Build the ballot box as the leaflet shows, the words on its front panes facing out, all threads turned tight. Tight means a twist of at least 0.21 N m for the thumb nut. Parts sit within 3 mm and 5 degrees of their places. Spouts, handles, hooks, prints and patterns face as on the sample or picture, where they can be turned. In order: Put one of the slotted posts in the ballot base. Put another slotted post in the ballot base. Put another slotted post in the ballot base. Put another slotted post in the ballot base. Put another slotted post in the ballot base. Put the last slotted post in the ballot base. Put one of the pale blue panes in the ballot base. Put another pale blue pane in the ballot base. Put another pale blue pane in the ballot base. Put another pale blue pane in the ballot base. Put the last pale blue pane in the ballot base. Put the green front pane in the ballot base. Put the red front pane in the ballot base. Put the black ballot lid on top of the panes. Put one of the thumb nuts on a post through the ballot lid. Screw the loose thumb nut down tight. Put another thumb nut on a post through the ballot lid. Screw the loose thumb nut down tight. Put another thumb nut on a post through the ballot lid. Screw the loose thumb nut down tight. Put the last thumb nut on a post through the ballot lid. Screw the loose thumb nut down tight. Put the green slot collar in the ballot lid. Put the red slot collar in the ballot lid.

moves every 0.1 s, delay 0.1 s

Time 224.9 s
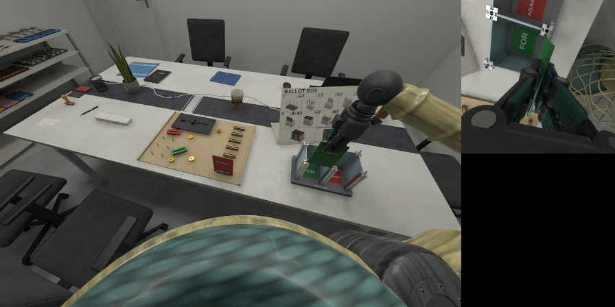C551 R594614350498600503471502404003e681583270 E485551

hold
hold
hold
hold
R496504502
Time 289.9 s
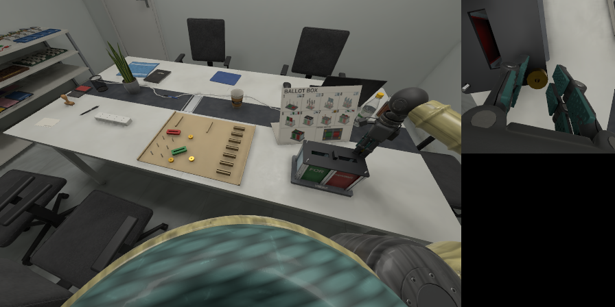C551 R642635364500600500560500580038e681586252 E485551

R498499499500453500500
R498499499500450500500
R498499500500448500500
R498499500500449500500
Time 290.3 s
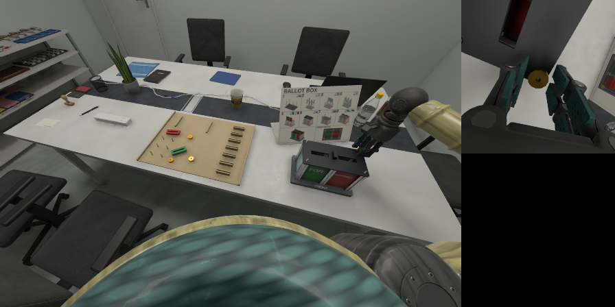C551 R641635364500600501494499600038e680586251 E485551

R498499499500449499500
R499499499500448499500
R499499499500449500500
R498500500500449500500
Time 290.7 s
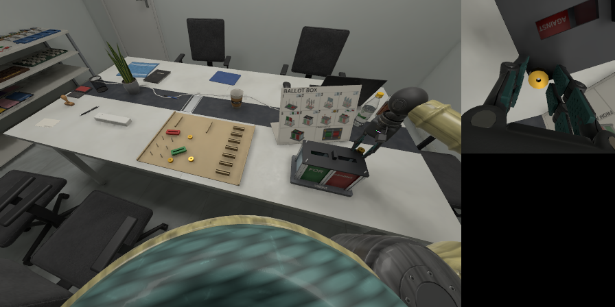C551 R640634364501600501425500566038e680585251 E485551

R499500500500449500500
R499500500500448499500
R499500500500448499500
R499500500500449500500
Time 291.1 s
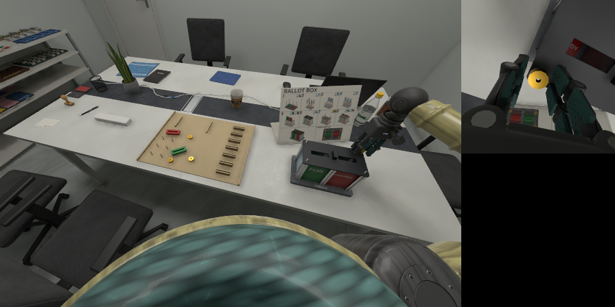C551 R640634364501600501400501494038e680585251 E485551

R500500500500449500500
R500500500500449500500
R500500499500449500500
R500500500500449500500
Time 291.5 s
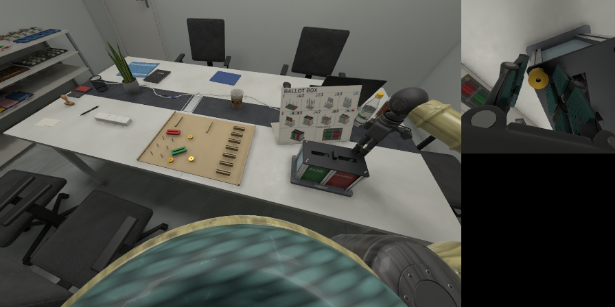C551 R641634364500600501433501426038e681584251 E485551

R500500500500449499500
R499499500500449499500
R499499500500449500500
R499500499500448500500
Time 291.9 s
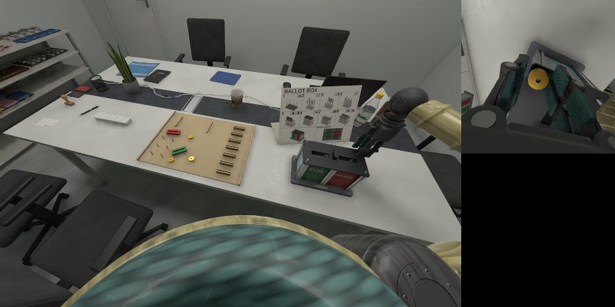C551 R641634364501600501505501400038e681584251 E485551

R499500499500449500500
R499499500500449500500
R500499500500449500500
R500500500500449500500
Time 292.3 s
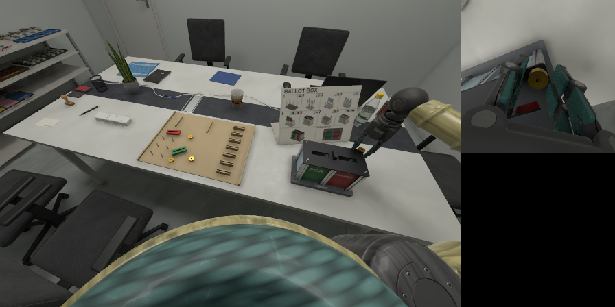C551 R641634364500600501574501432038e681583251 E485551

R499500499500450499500
R498499499500458499500
R499499500500469500462
R499499500500484500500
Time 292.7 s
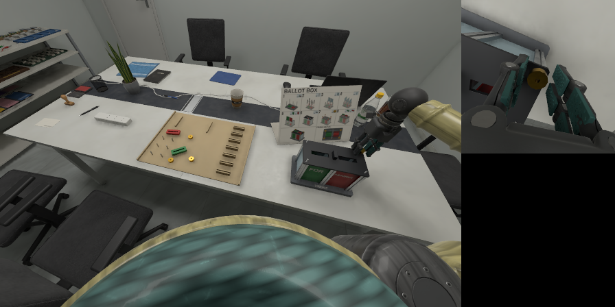C551 R641634364501600501600500493038e681583251 E485551

hold
R499499500500501500500
R499499500500504500500
R499499500500512500500
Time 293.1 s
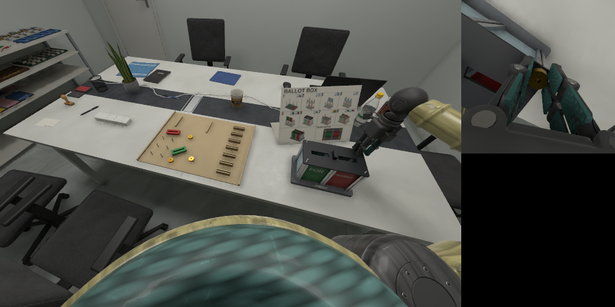C551 R641634364500600501600500501024e681583251 E485551

R499499500500522500500
R499499500500536500500
R499499500500546500500
R499499500500550500500
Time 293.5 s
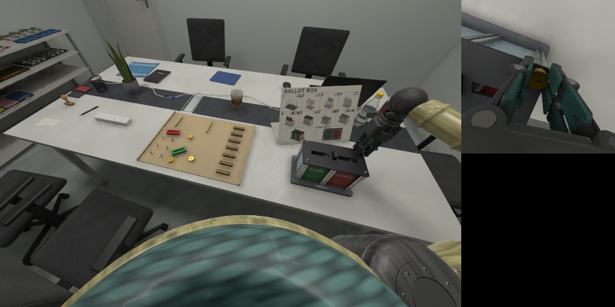C551 R641635364500600501592500460024e681583251 E485551

R499499500500551500500
R499499500500551500500
R499499500500552500500
R499499500500552500500
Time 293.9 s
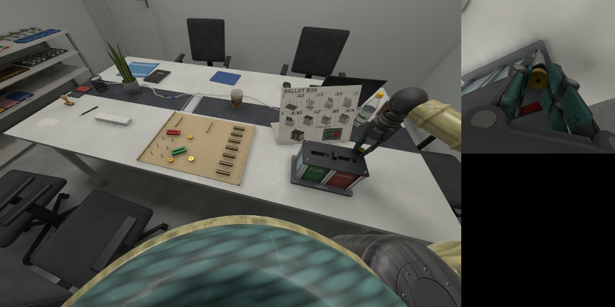C551 R641635364500600501537501407024e681584251 E485551

R499499500500551500500
R499499500500551500500
R499499500500551500500
R499499500500551500500
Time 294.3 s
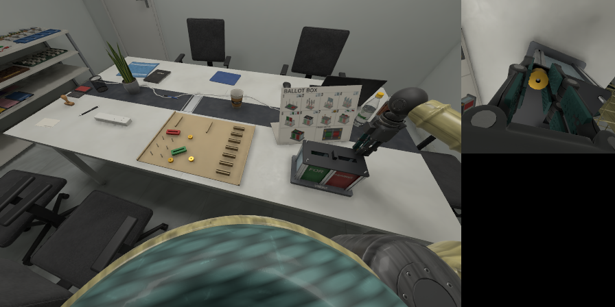C551 R641635364500600501462501408024e681584251 E485551

R499499500500552500500
R499499500500552500500
R499499500500552500500
R499499500500552500500e500505499
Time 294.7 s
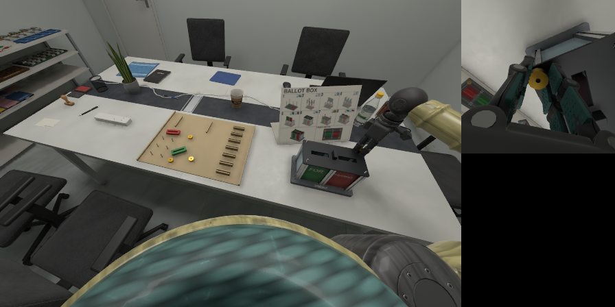C551 R641635364500600501408501462024e681584251 E485551

R499499500500551500500
R499499500500551500500
R499499500500551500500
R499499500500551500500
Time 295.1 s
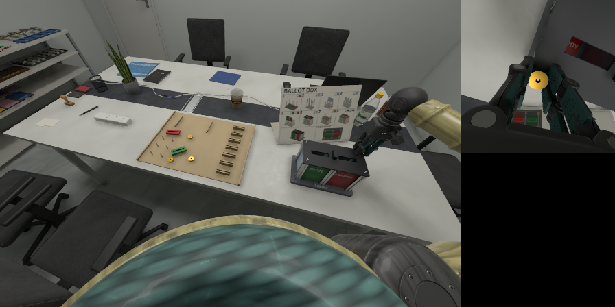C551 R641634364500600500407500538024e681585251 E485551

R499499500500551500500
R500499500500551500500
R500499500500551500500
R500499500500551500500
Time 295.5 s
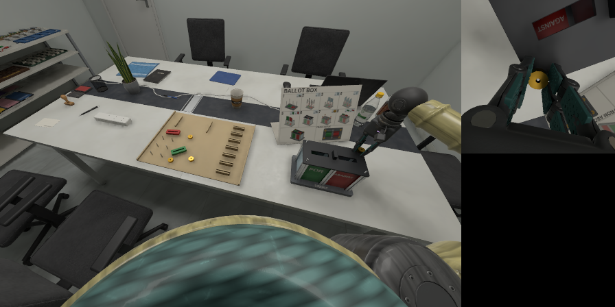C551 R641634364500600500461500592024e681585251 E485551

R499499500500552500500
R499499500500552500500
R500499500500549500500
R500499500500541500500
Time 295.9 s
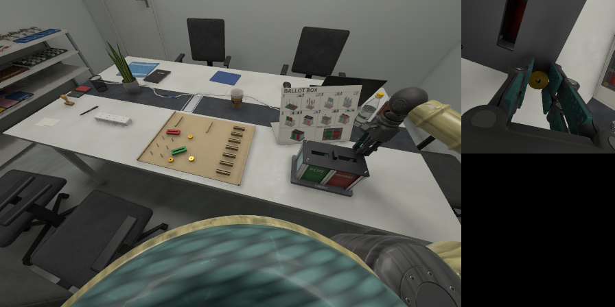C551 R641634364500600500537499593024e681586251 E485551

R500499500500531500500
R499499500500517500500
hold
R499499500500501500500
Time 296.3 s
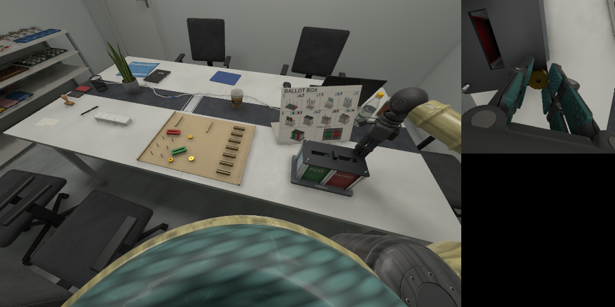C551 R641634364500600501568499573024e681586252 E485551

hold
hold
R500499500500501500514
R500499500500500500500
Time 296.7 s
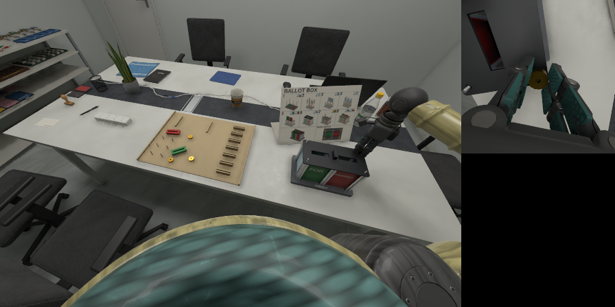C551 R641635364500600501569500572025e681586251 E485551

R499499500500488500500
R499500499500474500500
R499500499500462500500
R499500499500453499500
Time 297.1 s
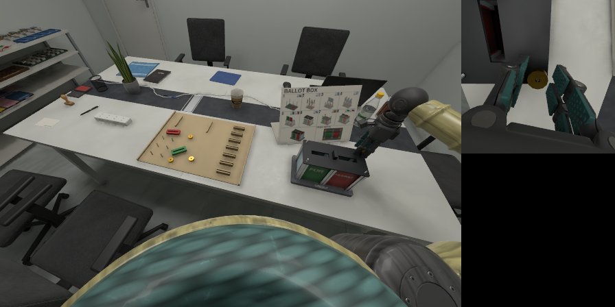C551 R641634364500600500540500592038e681586251 E485551

R499499500500449499500
R499499500500449500500
R499499500500449500500
R499500500500449500500
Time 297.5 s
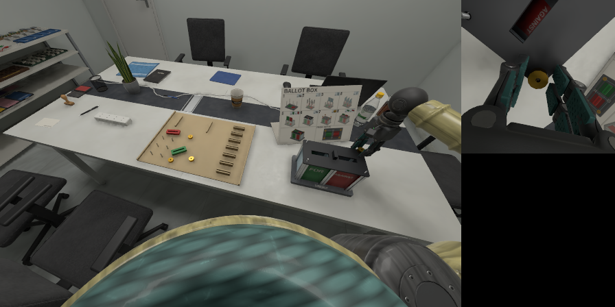C551 R641634364501600501465500594038e681585251 E485551

R499500500500449500500
R499499500500449500500
R499499499500448500500
R499499499500448500500
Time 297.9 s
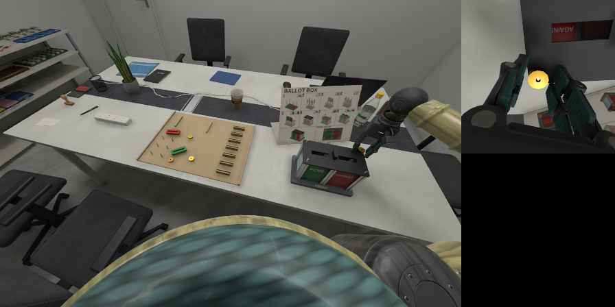C551 R641634364500600501409500542038e681585251 E485551

R499500500500449499500
R499500500500449499500
R499500500500449500500
R499499499500449500500
